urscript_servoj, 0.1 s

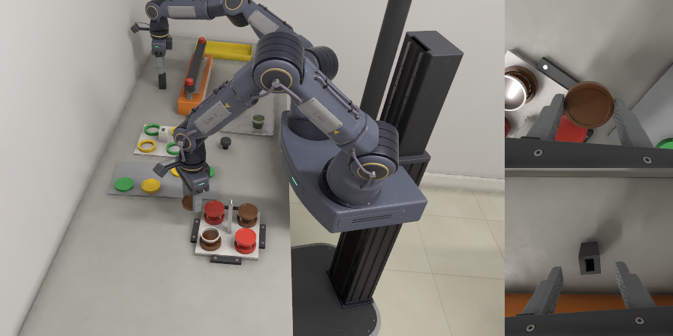R joints 56 62 35 33 -47 78 -25, 474 -670 93, 0 1 -100, -19 -98 -1, 59. L joints -21 53 -4 98 -26 39 56, 463 51 82, 0 0 -100, 27 -96 0, 54. Torso joints 572. Base. Camera 587 934 962, -23 -73 -65, -97 24 8
servoj([0.9849, 1.0864, 0.6194, 0.5783, -0.8144, 1.3544, -0.4409]) # right
rq_move(119) # right
servoj([-0.3687, 0.9202, -0.0649, 1.7104, -0.4545, 0.6734, 0.9779]) # left
rq_move(129) # left
set_torso([0.572])
set_base([0.000, 0.000, 0.0000])

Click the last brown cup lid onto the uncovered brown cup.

servoj([0.9850, 1.0862, 0.6193, 0.5789, -0.8146, 1.3535, -0.4406]) # right
servoj([-0.3017, 0.8182, -0.0891, 1.8298, -0.4765, 0.6344, 0.9151]) # left
rq_move(148) # left
